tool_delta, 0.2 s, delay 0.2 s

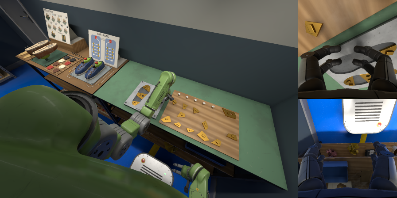R 239 849 -18, 0 100 0, -89 0 46, 126, tips 18 -74 147, 18 74 147, -18 74 147, -18 -74 147. L 107 664 460, -2 100 6, -84 2 -54, 27, tips 18 21 131, 18 -22 130, -18 -21 130, -18 21 130. Base. Head 27 54. Camera 1535, 0 81 58, 100 0 0

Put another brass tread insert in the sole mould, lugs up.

R500500500i500500500m500500500r500500500 L624487494499501505501t500500499i500500500m500501500r500499500 B500500500
